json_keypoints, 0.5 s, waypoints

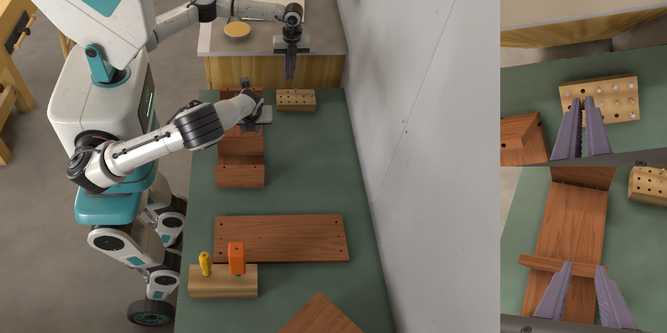R 424 102 163, 0 46 -89, 100 0 1, 34. L 578 420 122, 1 1 -100, 100 0 1, 6. Base. Camera 420 -864 1180, 0 62 -78, 100 -1 -1
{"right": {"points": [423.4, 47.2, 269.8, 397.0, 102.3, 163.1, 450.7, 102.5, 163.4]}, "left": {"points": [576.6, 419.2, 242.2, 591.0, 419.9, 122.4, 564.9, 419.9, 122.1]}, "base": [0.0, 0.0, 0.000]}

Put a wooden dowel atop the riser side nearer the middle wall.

{"right": {"points": [423.5, 47.3, 269.7, 397.1, 102.3, 163.0, 450.8, 102.5, 163.3]}, "left": {"points": [576.7, 419.4, 245.4, 587.7, 420.0, 125.5, 567.7, 420.1, 125.3]}, "base": [1.2, 0.0, -0.024]}
